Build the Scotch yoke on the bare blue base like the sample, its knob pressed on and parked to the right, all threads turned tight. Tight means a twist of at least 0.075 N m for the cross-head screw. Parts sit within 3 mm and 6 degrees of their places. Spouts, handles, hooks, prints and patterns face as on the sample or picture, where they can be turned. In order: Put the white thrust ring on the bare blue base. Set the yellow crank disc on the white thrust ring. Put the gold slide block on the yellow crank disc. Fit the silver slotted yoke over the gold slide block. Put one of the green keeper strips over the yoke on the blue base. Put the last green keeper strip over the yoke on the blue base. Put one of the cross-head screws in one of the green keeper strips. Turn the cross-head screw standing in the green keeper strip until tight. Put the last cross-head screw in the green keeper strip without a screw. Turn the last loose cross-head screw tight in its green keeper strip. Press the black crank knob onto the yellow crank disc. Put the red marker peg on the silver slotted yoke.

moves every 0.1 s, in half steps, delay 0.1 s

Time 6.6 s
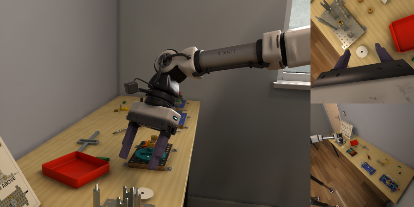C513 R492570400468587461422500563075e591498385

hold
hold
hold
hold
hold
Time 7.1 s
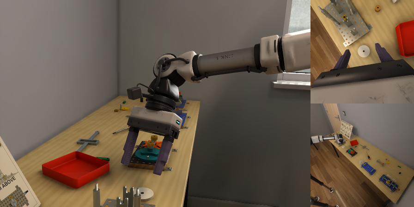C513 R494572398473587458416500554075e590500386

hold
R500512500
R500526500
R503538500
R504540501
R503534500
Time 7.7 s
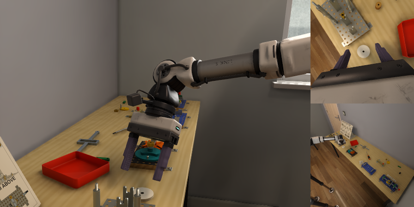C513 R494577398473587458416500554075e590502387

R500526500
R500524500
R500522500
R500520500e496504504
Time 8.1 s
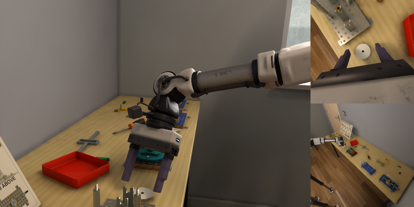C513 R495583399473587458416500554075e590506388

R500518500
R500512500
hold
hold
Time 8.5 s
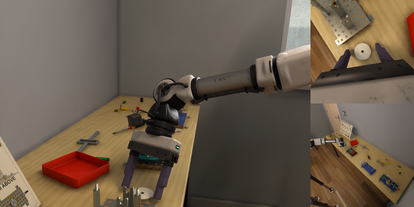C513 R495587398473587458416500554075e589507388

hold
R500500500500500500460
R500500500500500500460
R500500500500500500460
hold
R500500500500500500460
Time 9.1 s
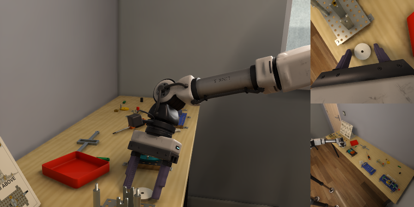C513 R495587399473587458416500554060e589507388

R500500500500500500460
R500500500500500500490
R500500500500500500490
R500500500500500500490
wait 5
R500500500500500500510
R500500500500500500509
hold
hold
